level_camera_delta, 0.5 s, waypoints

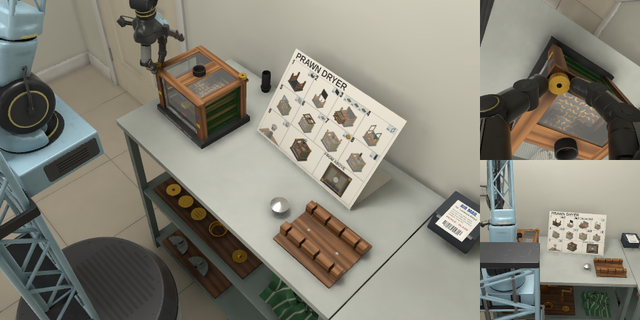R -267 864 1210, 3 100 7, 34 -8 94, 24, tips 0 -26 177, 30 124 157, 0 22 178, -30 124 157. Camera 1066, 0 74 67, 100 0 0

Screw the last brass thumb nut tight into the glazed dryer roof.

R499501500500510500481t500530487i500487511m500460478r500487511
